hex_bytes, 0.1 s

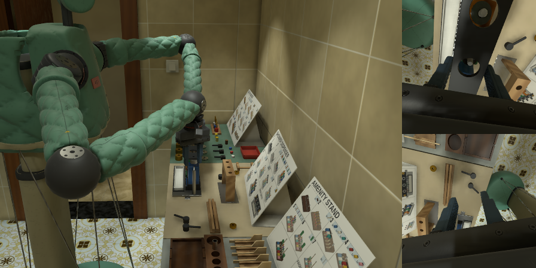R -23 524 1124, 0 100 0, -89 0 -47, 41. L -31 638 1555, 0 100 1, 100 0 4, 55. Base. Camera 835, 0 35 94, 100 -1 0

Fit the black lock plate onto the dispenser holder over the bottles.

8027FD802800800800A0D80580B897800800800963800800800
